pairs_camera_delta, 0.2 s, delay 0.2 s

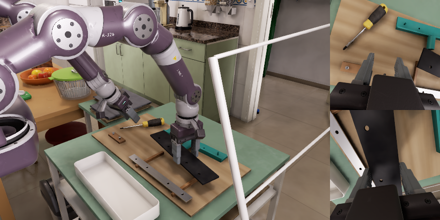R 69 150 878, 1 90 44, 86 -24 46, 62. L -132 29 1061, 46 60 65, 71 20 -68, 47. Base. Camera 616, -1 -90 -44

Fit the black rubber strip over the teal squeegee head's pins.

R: position x=+65 y=-12 z=-38 rotation rx=+0.3 ry=+25.9 rz=+13.1 grip=-10 | L: position x=+64 y=+30 z=-18 rotation rx=+1.2 ry=+0.2 rz=-1.7 | base forward=+0 left=+0 turn_left=+0.0
